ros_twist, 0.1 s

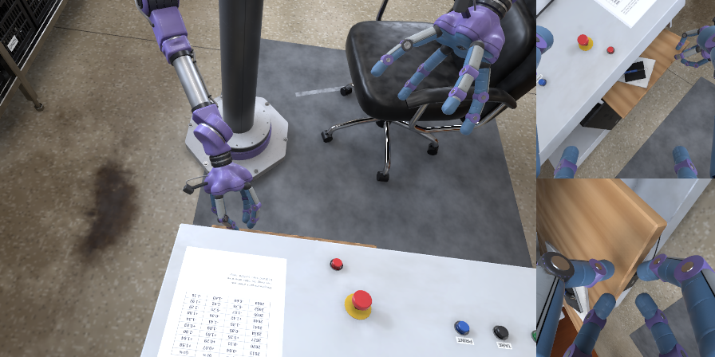R 634 -329 9, 74 -7 -67, -41 75 -52, 42, tips 0 -31 179, 30 2 179, 0 31 179, -31 0 179. L 727 22 467, 28 -69 -67, -74 -60 30, 195, tips 0 110 179, 110 0 179, 0 -110 179, -110 0 179. Camera 976 -526 999, -38 30 -87, 49 87 8

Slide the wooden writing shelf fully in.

right_twist: {linear: {x: 0.015, y: -0.013, z: -0.001}, angular: {x: 0.00, y: 0.00, z: 0.00}}
right_gripper: {position: 0.042}
right_thumb: {thumb_x: 0.000, thumb_y: 0.000, thumb_z: 0.000}
right_index: {index_x: 0.005, index_y: -0.015, index_z: -0.005}
right_middle: {middle_x: 0.000, middle_y: 0.000, middle_z: 0.000}
right_ring: {ring_x: 0.000, ring_y: 0.000, ring_z: 0.000}
left_twist: {linear: {x: 0.000, y: 0.001, z: 0.000}, angular: {x: 0.00, y: 0.00, z: 0.00}}
left_gripper: {position: 0.195}
left_thumb: {thumb_x: 0.000, thumb_y: 0.000, thumb_z: 0.000}
left_index: {index_x: 0.000, index_y: 0.000, index_z: 0.000}
left_middle: {middle_x: 0.000, middle_y: 0.000, middle_z: 0.000}
left_ring: {ring_x: 0.000, ring_y: 0.000, ring_z: 0.000}
